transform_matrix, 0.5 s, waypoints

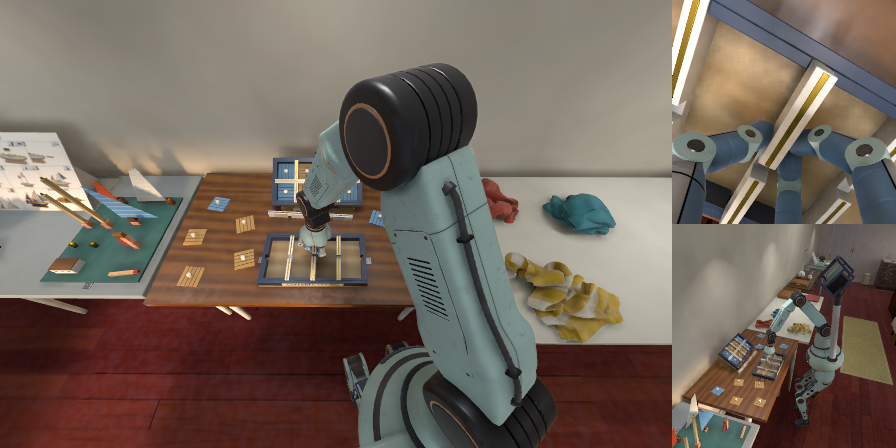R 418 171 45, 3 6 -100, -27 -96 -7, 7, tips 0 -16 147, 7 7 143, -4 8 144. Base. Camera 44 193 713, 56 -14 -82, -24 -97 0
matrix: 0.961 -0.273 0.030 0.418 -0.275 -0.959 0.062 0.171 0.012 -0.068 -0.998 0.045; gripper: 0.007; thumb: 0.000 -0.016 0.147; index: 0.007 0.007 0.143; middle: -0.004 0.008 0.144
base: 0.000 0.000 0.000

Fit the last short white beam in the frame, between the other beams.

matrix: 0.963 -0.267 0.031 0.419 -0.269 -0.961 0.061 0.172 0.013 -0.068 -0.998 0.029; gripper: 0.000; thumb: 0.000 0.004 0.136; index: -0.007 -0.004 0.132; middle: 0.011 -0.006 0.132
